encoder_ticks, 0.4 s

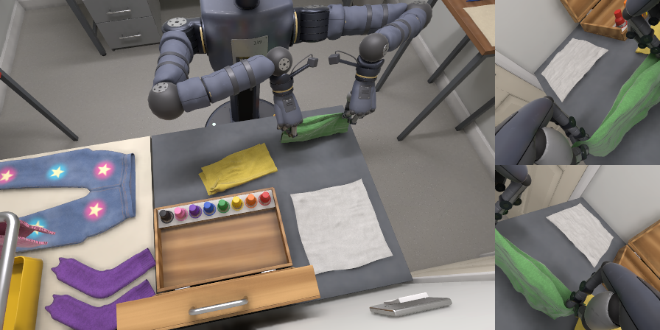R joints 104 8 -83 114 75 -93 90, 394 86 113, -11 -2 -99, 96 26 -11, 0, tips 10 48 121, 23 47 125, 6 64 123, -10 43 56, -22 42 51. L joints 119 84 -96 137 88 -81 44, 385 284 112, -11 2 -99, -98 18 11, 0, tips 15 -33 124, 23 -46 124, 6 -51 124, -10 -43 56, -22 -42 51. Torso joints 517. Base. Camera 855 -103 863, -41 5 -91, 14 99 -1
3226,2142,1107,3343,2903,990,3071,0,10,48,121,23,47,125,6,64,123,-10,43,56,-22,42,51,3397,3001,957,3608,3045,1130,2553,0,15,-33,124,23,-46,124,6,-51,124,-10,-43,56,-22,-42,51,517,0,0,2048

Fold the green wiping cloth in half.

3218,2149,1084,3330,2860,1015,3057,0,17,57,117,20,37,120,6,62,123,-10,43,56,-21,41,52,3371,2992,946,3592,2996,1172,2550,0,17,-53,117,20,-37,120,6,-44,120,-11,-42,56,-21,-41,52,517,0,0,2048
